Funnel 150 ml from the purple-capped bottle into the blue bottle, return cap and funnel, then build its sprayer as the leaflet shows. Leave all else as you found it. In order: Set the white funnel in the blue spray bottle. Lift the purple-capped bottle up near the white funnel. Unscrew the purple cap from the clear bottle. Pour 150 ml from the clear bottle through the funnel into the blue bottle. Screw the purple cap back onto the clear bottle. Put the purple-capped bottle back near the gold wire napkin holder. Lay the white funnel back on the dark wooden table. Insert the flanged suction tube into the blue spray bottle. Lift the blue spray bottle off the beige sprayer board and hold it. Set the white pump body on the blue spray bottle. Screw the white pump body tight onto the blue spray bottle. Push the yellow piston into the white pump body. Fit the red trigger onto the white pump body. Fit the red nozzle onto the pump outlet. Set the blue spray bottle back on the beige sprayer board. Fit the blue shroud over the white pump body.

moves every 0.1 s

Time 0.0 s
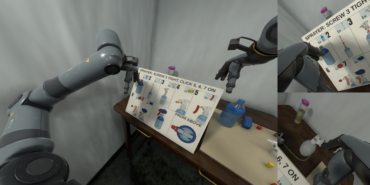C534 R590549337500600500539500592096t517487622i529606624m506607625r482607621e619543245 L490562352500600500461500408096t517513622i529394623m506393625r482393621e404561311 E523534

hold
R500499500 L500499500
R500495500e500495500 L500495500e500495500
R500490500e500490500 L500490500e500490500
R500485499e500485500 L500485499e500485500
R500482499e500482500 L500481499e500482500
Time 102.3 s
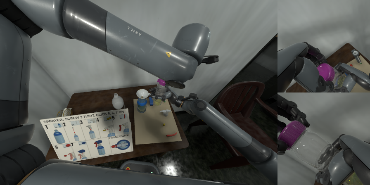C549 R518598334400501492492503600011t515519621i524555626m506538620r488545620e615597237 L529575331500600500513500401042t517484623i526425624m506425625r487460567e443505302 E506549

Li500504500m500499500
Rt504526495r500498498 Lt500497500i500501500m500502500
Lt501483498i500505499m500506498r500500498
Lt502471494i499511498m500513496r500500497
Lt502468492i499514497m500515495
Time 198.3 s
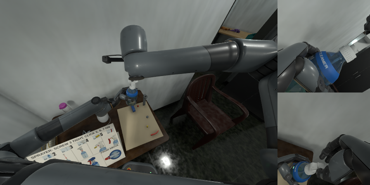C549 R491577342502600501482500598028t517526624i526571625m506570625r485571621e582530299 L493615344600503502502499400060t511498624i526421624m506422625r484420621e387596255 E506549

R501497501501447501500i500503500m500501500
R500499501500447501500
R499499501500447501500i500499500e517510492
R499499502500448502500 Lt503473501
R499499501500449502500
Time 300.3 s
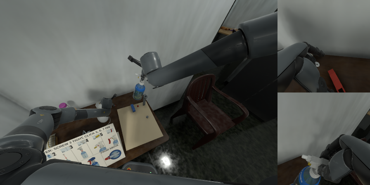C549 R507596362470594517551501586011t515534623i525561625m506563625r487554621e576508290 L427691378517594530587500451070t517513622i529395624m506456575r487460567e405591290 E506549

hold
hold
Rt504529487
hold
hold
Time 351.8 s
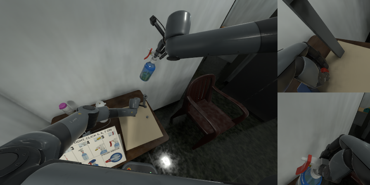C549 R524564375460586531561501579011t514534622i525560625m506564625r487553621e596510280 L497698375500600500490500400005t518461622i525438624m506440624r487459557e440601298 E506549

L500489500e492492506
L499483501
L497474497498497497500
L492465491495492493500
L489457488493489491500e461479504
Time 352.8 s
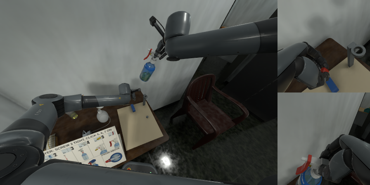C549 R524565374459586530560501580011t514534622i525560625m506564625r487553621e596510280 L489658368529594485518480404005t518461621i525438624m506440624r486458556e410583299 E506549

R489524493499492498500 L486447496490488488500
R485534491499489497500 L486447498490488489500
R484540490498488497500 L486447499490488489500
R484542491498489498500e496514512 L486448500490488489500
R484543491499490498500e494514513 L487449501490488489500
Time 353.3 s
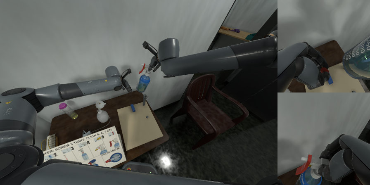C549 R516586370460590519544500590011t514534622i525560625m506564625r487554621e595516285 L482630367552583480532459415005t518461621i525438624m506440624r486458556e397570295 E506549

R484542490499490498500 L488450501491488489500
R485543491498489498500 L488452501491488488500e488477493
R486543491498489498500 L489456502490488488500
R488537492499491498500 L491459503490488489500
R491528494499495499500e493514510 L493462502490488489500
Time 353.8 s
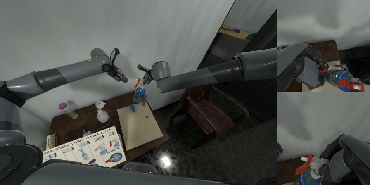C549 R508608365462592509527501596011t514534622i525560625m506564626r487554621e591527293 L477606368573566482539438432005t518461621i525438624m506440624r486458556e391559291 E506549

R495517497500498500500 L495467501490489489500
L496473500490489489500t503482493r500499500
R500500499 L498479499490488489500
L500485499490488489500
R500499499 L504494497490488489500
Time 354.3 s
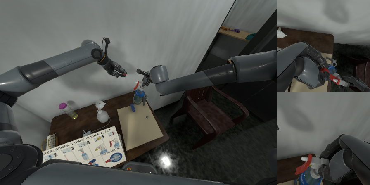C549 R507611365462592509526501597011t514534622i525560625m506564626r487554621e590529294 L477593369588547489537420454005t518461622i525438624m506440623r486457556e389556288 E506549

L507502495490489490500
L510511493490489490500
L512521491490488490500
L513525491492489491500
L512523491494492493500
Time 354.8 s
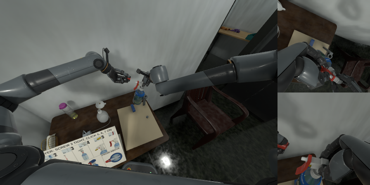C549 R507611364462592509526501597011t514534622i525560625m506564626r487554621e590529294 L483602365595530502529408476005t518461622i525438624m506440623r486457556e388560286 E506549

L508516494496495496500
L504507497
hold
hold
hold
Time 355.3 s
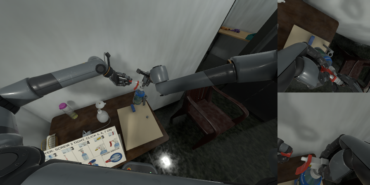C549 R507611364462592509526501597011t514534622i525560625m506564626r487554621e590529294 L485605364596528504528406479005t518461622i525438624m506440623r486457556e388562286 E506549

hold
hold
hold
hold
hold
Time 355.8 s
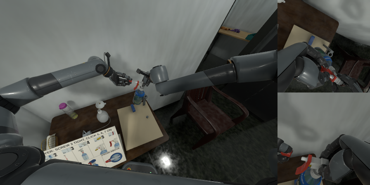C549 R507611364462592509526501597011t514534622i525560625m506564626r487554621e590529294 L485605364596528504528406479005t518461622i525438624m506440623r486457556e388562286 E506549

hold
hold
hold
L505502498500499501500
L510504497501497501500e502498503
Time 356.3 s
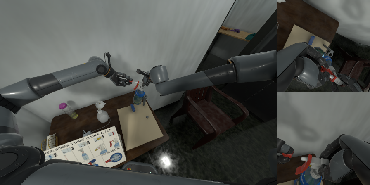C549 R507611364462592509526501597011t514534622i525560625m506564626r487554621e590529294 L486605364596528505529407479005t518461622i525438624m506440623r486457556e388563286 E506549

Rt507529487r500499500 L512504497501497501500
L511502497500498502500
L507501498500499501500
hold
hold
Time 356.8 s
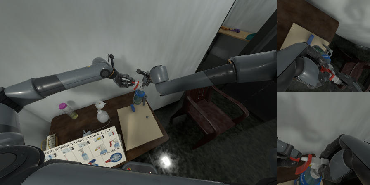C549 R507611364462592509526501597011t514534622i525561625m506564626r487554621e590529294 L489606363595530508531407479005t518461622i525438624m506440623r486457556e389563287 E506549

hold
hold
hold
hold
hold
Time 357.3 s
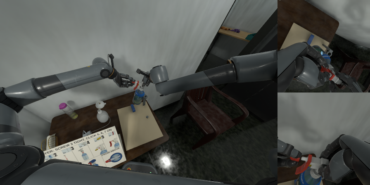C549 R507611364462592509526501597011t514534622i525561625m506564626r487554621e590529294 L489606363595530508531407479005t518461622i525438624m506440623r486457556e389563287 E506549

hold
L501499500
L502500500
L504500500
L507501500
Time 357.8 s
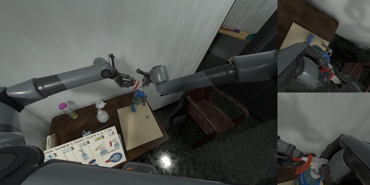C549 R507611364462592509526501597011t514535622i525561625m506564626r487554621e590529294 L491606363595530508531407479005t518461622i525438624m506440623r486457556e390563288 E506549

L509502500
L510502499
L511502499
L511502499
L511502499
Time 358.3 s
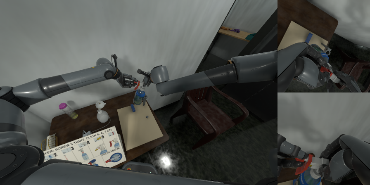C549 R508611365462592509527501596011t513535622i525561625m506565626r487555622e591529294 L494607363595530508531407479005t518461622i525438624m506441623r486457556e391564290 E506549

L511502499t502481492m500507498
L510502499
L507502499
R494496498500498501500 L507501499
hold
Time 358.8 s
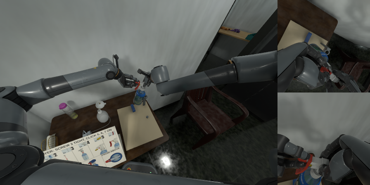C549 R509612365462592509527502596011t513535622i525561625m506565626r487555622e591529294 L496608364595530508531407479005t518461622i525438624m506442623r486457556e393565291 E506549

hold
L506501498
L505501498
L501500498
L496498498
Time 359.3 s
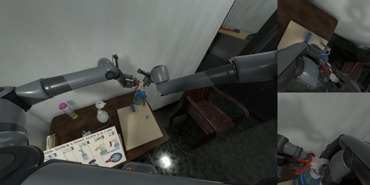C549 R508611365462592509526502596011t513535622i525561625m506565626r487555622e591529294 L495607363595530508531407479005t518461622i525438624m506441623r486457556e392565291 E506549

L492498498
L491498499
L494498499
L497499500
hold
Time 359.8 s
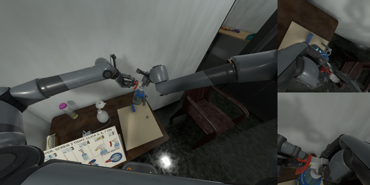C549 R507611364461592509525501597011t514535622i525561625m506564626r487554621e590529294 L493607363595529508530407479005t518461622i525437625m506441624r486457556e391564289 E506549

hold
hold
R502500500
hold
Lt501489496i499508498m500504498
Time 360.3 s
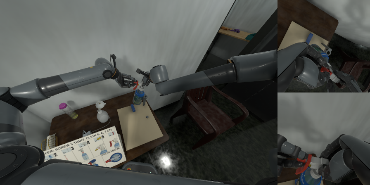C549 R507611364461592509525501597011t514535622i525561625m506564626r487554621e590529294 L493607363595529508530407479005t518461622i525437625m506441624r486457556e391564289 E506549

Lt500498500i500501500m500501500
Lt500501500i500499500m500499500
Lt500501500i500499500m500498500
Lt500501499i500498499
Lt500502500i500498500m500497500
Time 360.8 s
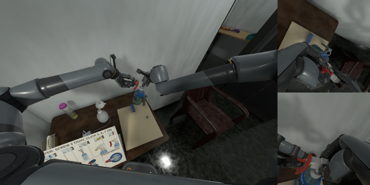C549 R507611364462592509525501597011t514535622i525561625m506564626r487554621e590529294 L492607363595530508531407479011t518464622i525435625m506438624r486457556e390564289 E506549

Lt500509501i501493500m500492500r500501503
Lt499512501m500491500r500502506
Li500497500m500494500r500503506
Lr500502506
Lr500501505
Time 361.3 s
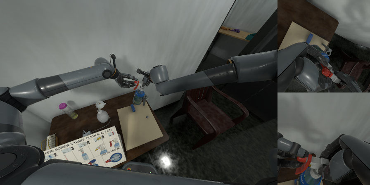C549 R507611364461592509525502597011t514535622i525561625m506564626r487554621e590529294 L492607363595530508531407479029t517476623i526430625m506430624r487460564e390564289 E506549

hold
L494498499
L481495499
L476494498
L485496498
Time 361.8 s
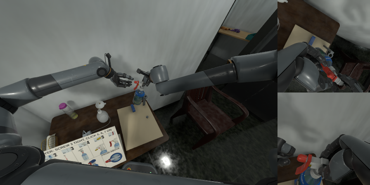C549 R507611364461592509525502597011t514535622i525561625m506564626r487554621e590529294 L485605363595530508531407479029t517476623i526430625m506430624r487460566e387562285 E506549

hold
hold
hold
hold
hold
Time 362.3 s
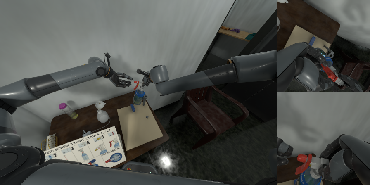C549 R507611364461592509525502597011t514535622i525561625m506564626r487554621e590529294 L485605363595530508531407479029t517476623i526430625m506430624r487460566e387561285 E506549

hold
R506489499 L491498499t500504501i500496500m500496501
R515480498 L484496499501501500500t500509501i501492500m500492501
R528473497 L485495500505506502500m500492500
R539472495e525481471 L492495500508511503500
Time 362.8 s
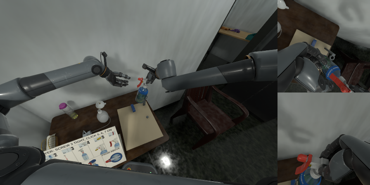C549 R516602364461592509525501597011t514535622i525561625m506564626r487554621e596525289 L480604363595531504531409473044t517483624i526423625m506423625r487460566e385559282 E506549

R548478494e527485467 L497497501510514504500
R551485495e528492466 L501499503510515504500
R542491496 L502500504511515504500
R530492498 L502502503511514504500
R514495499 L501504503511514504500
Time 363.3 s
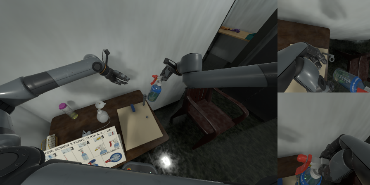C549 R536596362461592509525501597011t514535622i525561625m506564626r487554621e608521273 L479604364591539485527419448046t517485624i526422625m506422625r487460566e386561284 E506549

R503498499 L501505502510515504500
L500505502510514504500
L501507503511514503500
L503508502511514503500e505503506
R501499500 L504509502510515504500
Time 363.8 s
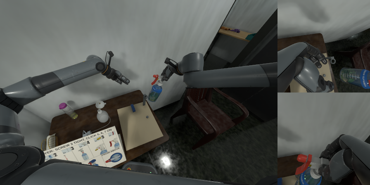C549 R537596362462592509525501597011t514535622i525561625m506564626r487554621e609521272 L480608364581550470514432428046t517485624i526422625m506422625r487460566e389563287 E506549

L504510502511515504500
L503512502511514504500
L502513502510514504500
L502514502510514504500
L503515501511515504500
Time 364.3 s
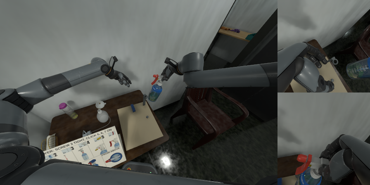C549 R537596362462592509525501597011t514535622i525561625m506564626r487554621e609520272 L481616365567562460497448414046t517485624i526422625m506422625r487460566e392567290 E506549

L503516501511515504500
L503517501511514504500
L503518502510514504500
L503519501510514504500
L503520501511514503500
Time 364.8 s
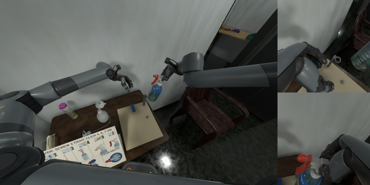C549 R537596362462592509525501597011t514535622i525561625m506564626r487554621e609520272 L482626366550575457475465410046t517485624i526422625m506422625r487460566e396572293 E506549

L503521501511515503500
L503522501511515504500
L503523501511514504500
L503524501511514504500e507506504
L503524500510514504500
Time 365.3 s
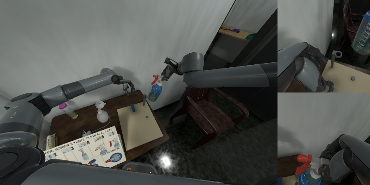C549 R537596362462592509525501597011t514535622i525561625m506564626r487554621e609520273 L483639367533586462452480414046t517485624i526422625m506422625r487460566e400576294 E506549

L503525500510514504500
L503527500511515504500
L503527500511515504500
Rt506528488r500498499 L503527500511514504500
L502529500511514504500
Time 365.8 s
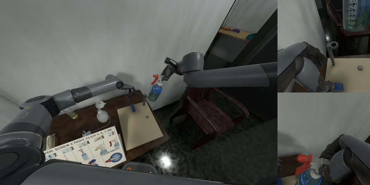C549 R537596362462592509525501597011t514535622i525561625m506564626r487554621e609520272 L484654368517595473431492428046t517485624i526422625m506422625r487460566e405582296 E506549

L503530500511514503500
L502530500511514504500
L502530500511515504500
L502532499510515504500
L502533499510514504500
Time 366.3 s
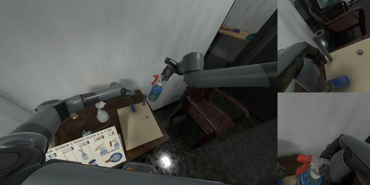C549 R537596362462592509525501597011t514535622i525561625m506564626r487554621e609520272 L485671368505599488414498449046t517485624i526422625m506422625r487460566e411589296 E506549

L502531499511514504500
L502526499509512503500
L501519500506508502500
L500509500503504501500
hold
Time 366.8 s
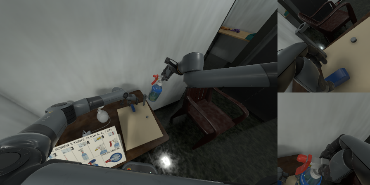C549 R537596362462592509525501597011t514535622i525561625m506564626r487554621e609520272 L486681368500600500407500463046t517485624i526422625m506422625r487460566e417594296 E506549

hold
hold
hold
L499500500
hold
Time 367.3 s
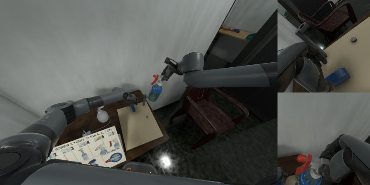C549 R537596362462592509525501597011t514535622i525561625m506564626r487554621e609520272 L485681368500600500407500463046t517485624i526422625m506422625r487460566e417594296 E506549

hold
hold
L500506499e502499501
L499513497
L499519496
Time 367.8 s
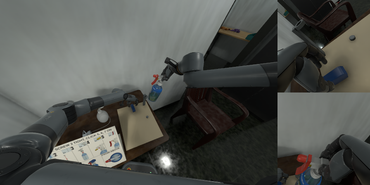C549 R537596362462592509525501597011t514535622i525561625m506564626r487554621e609520273 L485685368500600500407500463046t517485624i526422625m506422625r487460566e418594297 E506549

L500522497
L500520498
L500517499
L500512499
L500508499
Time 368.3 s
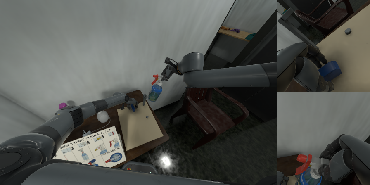C549 R537596362462592509525501597011t514535622i525561625m506564626r487554621e609520272 L485694367500600500407500463046t517485624i526422625m506422625r487460566e423599296 E506549

L499504500
hold
hold
Lt500495500i500503500m500503500
Lt500493500i499505500m500505500
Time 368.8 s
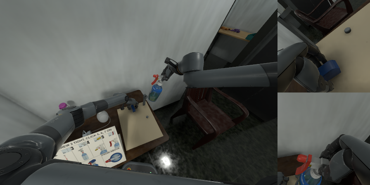C549 R537596362462592509525501597011t514535622i525561625m506564626r487554621e609520272 L485695367500600500407500463043t517483624i526423625m506423625r487460566e424599296 E506549

Lt500493500i499505500
Lt500494500i499506500m500505500
Lt500495500i499506500m500505500
Lt500495500i499506500m500505500
Lt500495500i499506500m500505500
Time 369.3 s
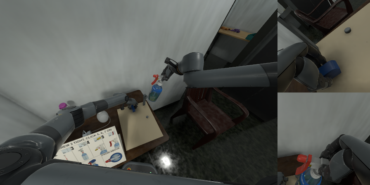C549 R537596362462592509525501597011t514535622i525561625m506564626r487554621e609520272 L485695367500600500407500463026t517474624i525432625m506431625r487460566e424599296 E506549

Lt500495500i499506500m500505500
Lt500499499i500502499m500505500
Lt500497499i500503499m500501500
Lt501486496i499507498m500504498r500500499
Lt502474492i499513497m500509496r500500497
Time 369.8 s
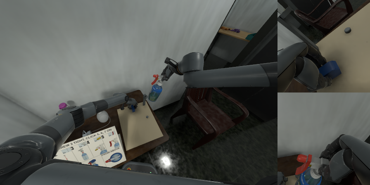C549 R537596362462592509525501597011t514535622i525561625m506564626r487554621e609520272 L485695367500600500407500463021t517472624i525435625m506434625r487460566e424599296 E506549

Lt504467488i499517495m500514494
Lt504469488r500500497
Li499518494m500515494r500500497
hold
Lr500500497
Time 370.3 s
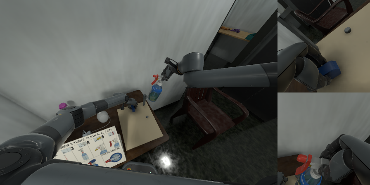C549 R537596362462592509525501597011t514535622i525561625m506564626r487554621e609520272 L485695367500600500407500463020t516471623i525435625m506434624r487460561e424599296 E506549

L500499500
L500494500r500500497
R499500499 L500488500
R490502497500502499500 L498480500
R479506495500503497500 L494473500r500499499
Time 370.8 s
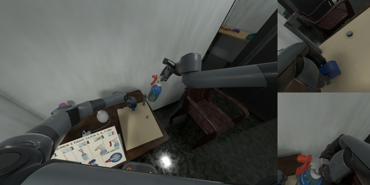C549 R534597361463592509527501596011t514535622i525561625m506564626r487553621e608521274 L484688367500600500407500463020t516471623i525435625m506434624r487460558e420597296 E506549

R465512492500504496500e480500525 L483466501e471481499
R456517491500504496500e472501532 L473461502e467477497
R452518490501504496500e466503535 L467460503t505470488r500499499e467476494
R452519490501504496500e461505534 L465461503
R454521490501504496500 L466461503500500500500
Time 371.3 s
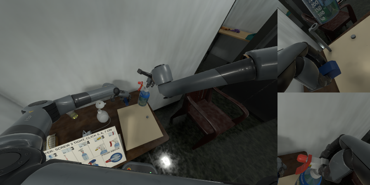C549 R511607356471595513534498594011t514535622i525561625m506564626r487553621e593522290 L469668369500600500407500463020t517471624i525435625m506434624r487458557e404586293 E506549

R456523489500504496500 L466462503
R457524490500504496500 L466463503
R458526490501504496500e451516523 L465463503
R458528491501504496500e450518519 L464463503
R460530491501504496500e451522515 L464463503
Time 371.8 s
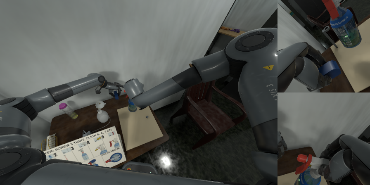C549 R488621352480597515541495591011t514535622i525561625m506564626r487554621e567531303 L450648370500600501407500463020t517471624i525435625m506434624r487458557e392574287 E506549

R462532491500504497500e454527511 L464462503
R465534491500504497500e453528506 L466463503
R468536493501503497500e459537503 L473470503
R472537494501503497500e468545501 L480479502
R482532496e481536498 L490489501
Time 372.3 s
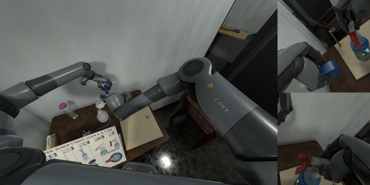C549 R471641348487598516547492588011t514535622i525561625m506564626r487554621e545549306 L436633372500600500407500462020t517471624i525435625m506434624r487458557e387566283 E506549

R493525498e492527498
R500518499501500500500e499523499
R502514499e501520499
R501508500
R500504500 L499499500
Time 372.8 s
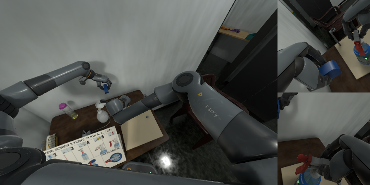C549 R470649348487598517547491588011t514535622i525561625m506564626r487554621e542560305 L435632372500600500407500463020t517471624i525435625m506434624r487458557e386565283 E506549

hold
hold
hold
hold
hold
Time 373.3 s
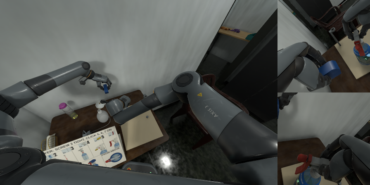C549 R470649348487598517547491588011t514535622i525561625m506564626r487554621e542560305 L435632372500600500407500463020t517471624i525435625m506434624r487458557e386565283 E506549

R500501500t505521492i499485494m500492497
Rt502507498i500495498m500497499r500499500
Rt500499500i500501500m500501500r500501500
Rt500499500i500501500m500501500r500502500
Rt500498500i500502500m500502500r500503500
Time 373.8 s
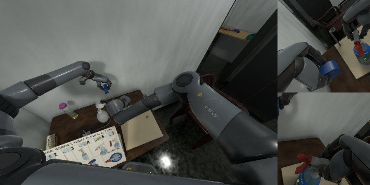C549 R470649348487598517547491588015t514533623i525563625m506566626r487555621e543561305 L435632372500600500407500463020t517471624i525435625m506434624r487458557e386565283 E506549

Rt500498500i500502500m500502500r500503500
Rt500494500i501506500m500505500r499507500
Rt501489500i501511499m500509499r499513500
Rt502490501i501509499m500506499r499511500
Rt502493501i500505500m500503499r499509500
